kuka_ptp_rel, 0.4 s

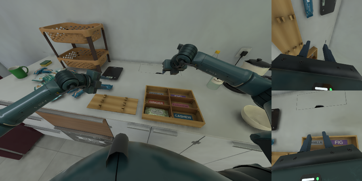R joints 72 55 -66 108 -130 80 57, 570 -279 1125, 63 -8 -77, -14 -99 -1, 37. L joints 54 46 -56 112 -129 55 112, 552 109 1093, 63 -48 -61, 48 -38 79, 44. Torso joints 502. Base. Head -8 44. Camera 110 -12 1434, 71 -10 -69, -14 -99 0

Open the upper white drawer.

L: GRIP(43.8)
SET_base({forward 9.1, left 48.3, turn_left 0.99})
